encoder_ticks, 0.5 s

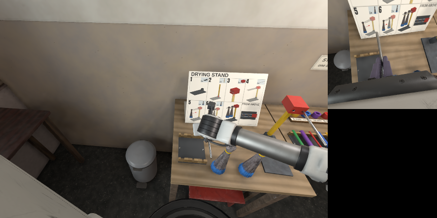R joints 64 102 -101 141 -130 68 64, 678 27 160, 60 2 -80, 34 -91 23, 7. Torso joints 672. Base. Camera 243 35 686, 64 30 -71, 43 -90 0
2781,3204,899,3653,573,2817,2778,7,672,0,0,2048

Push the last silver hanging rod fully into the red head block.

3017,3270,1066,3654,809,2711,2554,0,671,0,0,2048
